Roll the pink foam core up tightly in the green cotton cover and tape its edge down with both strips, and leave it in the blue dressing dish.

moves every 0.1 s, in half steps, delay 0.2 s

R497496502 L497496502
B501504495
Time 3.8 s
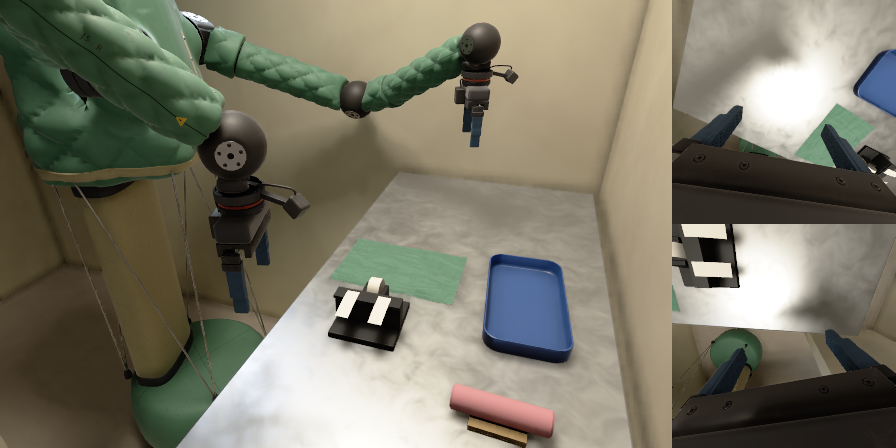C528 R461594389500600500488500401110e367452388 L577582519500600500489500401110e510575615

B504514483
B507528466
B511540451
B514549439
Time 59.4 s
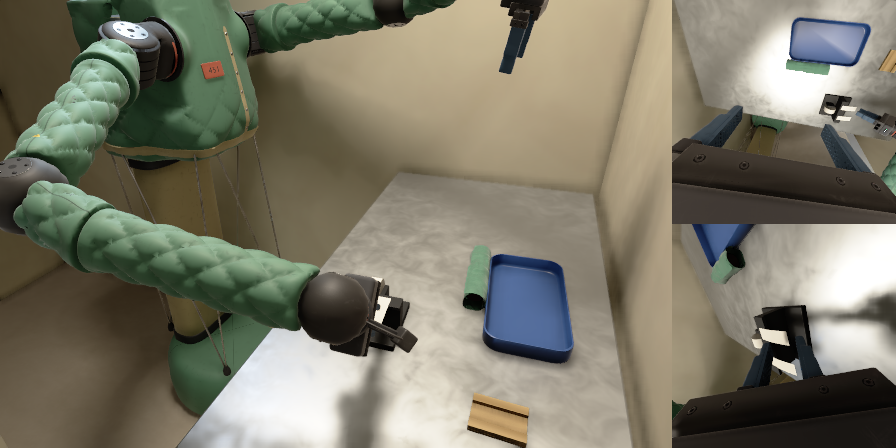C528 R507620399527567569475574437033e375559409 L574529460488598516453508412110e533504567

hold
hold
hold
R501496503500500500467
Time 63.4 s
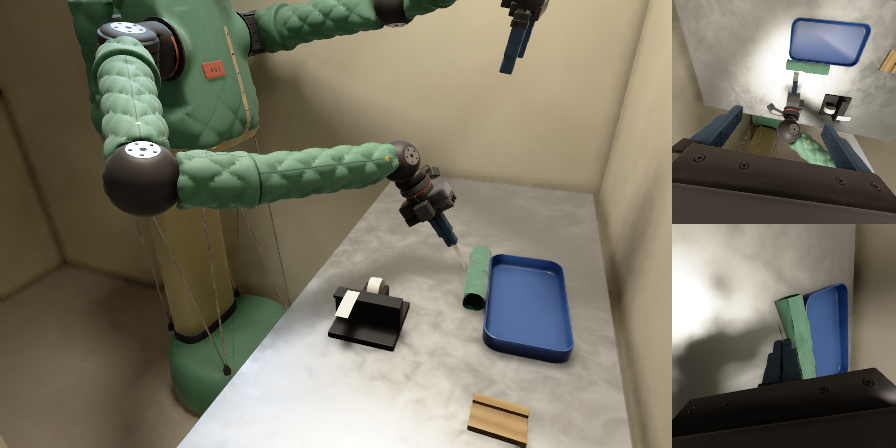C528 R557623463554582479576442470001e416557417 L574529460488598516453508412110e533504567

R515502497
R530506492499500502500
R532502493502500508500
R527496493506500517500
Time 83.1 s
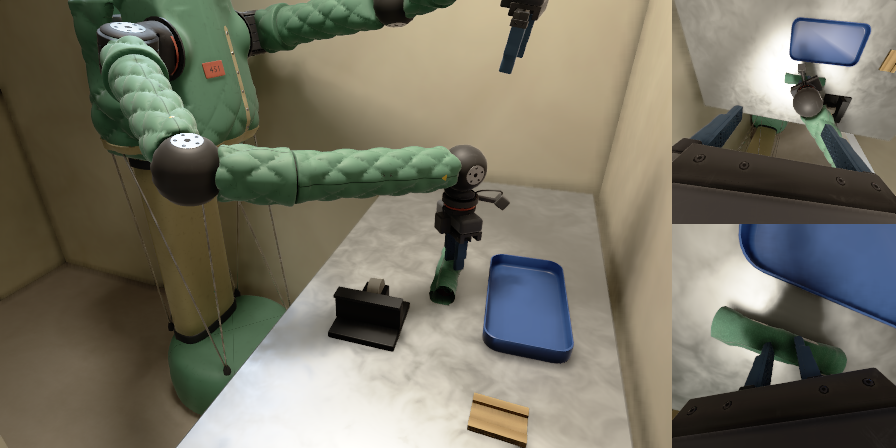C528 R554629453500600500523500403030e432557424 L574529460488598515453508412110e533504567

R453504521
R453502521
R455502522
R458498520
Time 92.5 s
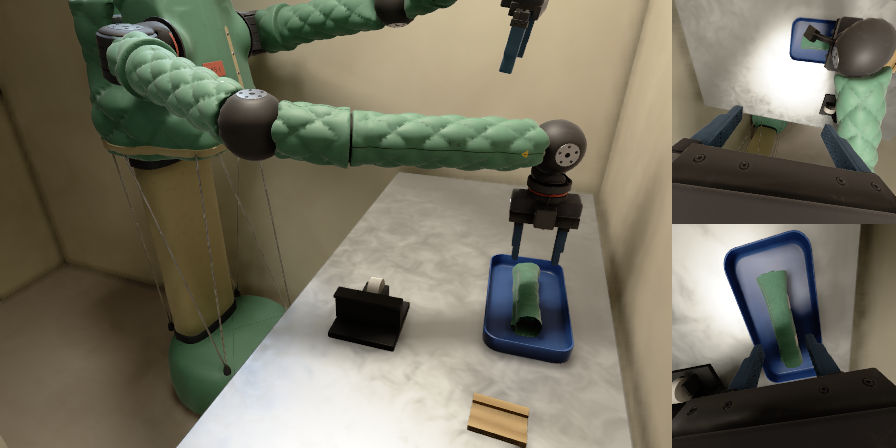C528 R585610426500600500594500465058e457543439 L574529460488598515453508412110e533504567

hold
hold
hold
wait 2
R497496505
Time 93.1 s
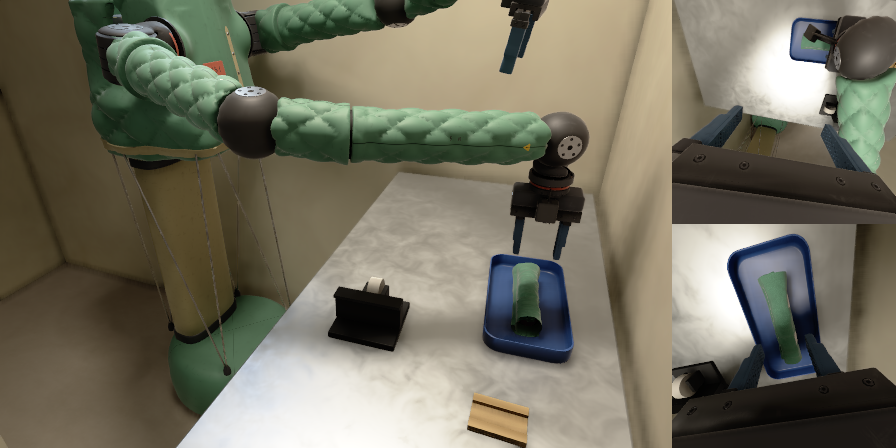C528 R585608426500600500594500465058e457542438 L574529460488598515453508412110e533504567

hold
hold
hold
hold
hold
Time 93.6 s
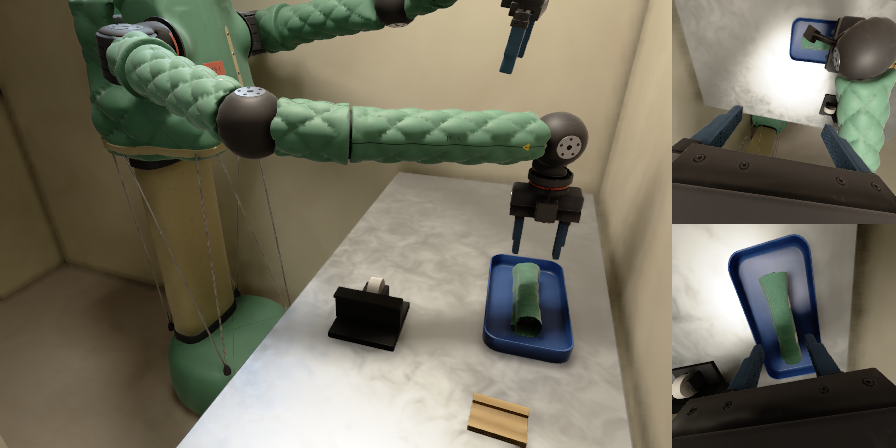C528 R585608426500600500594500465058e457542438 L574529460488598516453508412110e533504567

hold
hold
hold
hold
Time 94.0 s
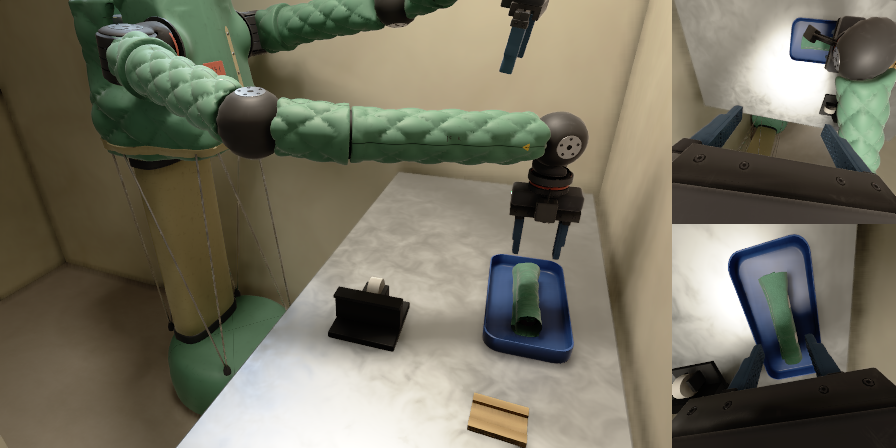C528 R585608427500600500594500465058e457542438 L574529460488598515453508412110e533504567

hold
hold
hold
hold
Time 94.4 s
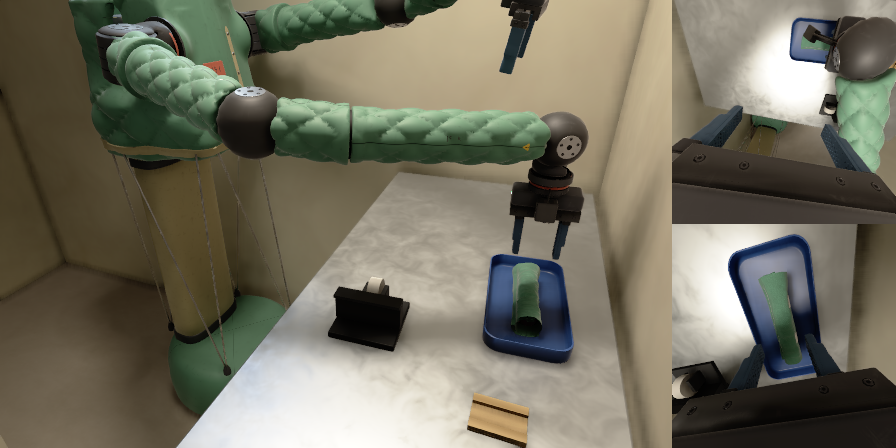C528 R585608426500600500594500465058e457542438 L574529460488598515453508412110e533504567

done
